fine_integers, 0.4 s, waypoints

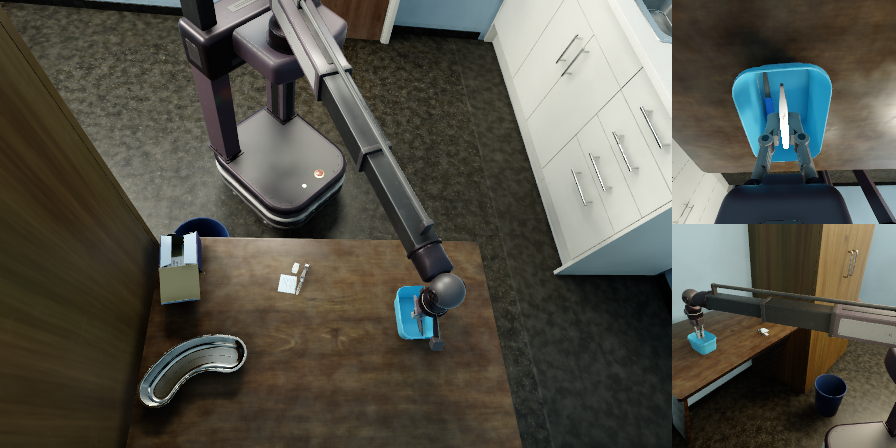R 917 -388 848, 0 -1 -100, -70 -72 1, 8. Camera 857 -799 1818, -24 41 -88, 73 68 12
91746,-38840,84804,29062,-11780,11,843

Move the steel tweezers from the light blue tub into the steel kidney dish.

91756,-38845,87776,29065,-11781,10,22
